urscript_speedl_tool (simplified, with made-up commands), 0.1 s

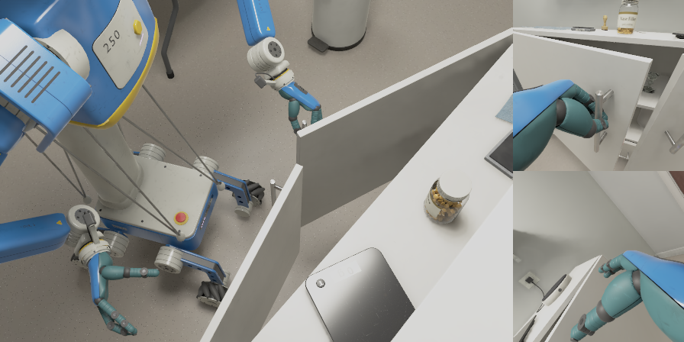R -287 1050 269, 95 5 -32, -32 3 -95, 96, tips 15 -12 123, 21 106 124, 4 106 125. L 50 1174 712, -8 73 -68, -99 0 12, 0, tips 15 -44 123, 21 -53 123, 4 -61 125. Base. Camera 1927, -5 88 46, 100 6 0

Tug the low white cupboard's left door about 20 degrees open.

right: speedl(in_tool([0.000, 0.000, 0.000, 0.00, 0.00, 0.00]), a=5)
right: rq_move(0)
right: set_thumb([0.000, 0.000, 0.000])
right: set_index([0.000, 0.000, 0.000])
right: set_middle([0.000, 0.000, 0.000])
left: speedl(in_tool([0.000, 0.000, 0.000, 0.00, 0.00, 0.00]), a=5)
left: rq_move(255)
left: set_thumb([0.000, 0.052, 0.021])
left: set_index([0.001, -0.021, 0.011])
left: set_middle([0.001, -0.031, 0.010])
set_base([0.000, 0.000, 0.00])
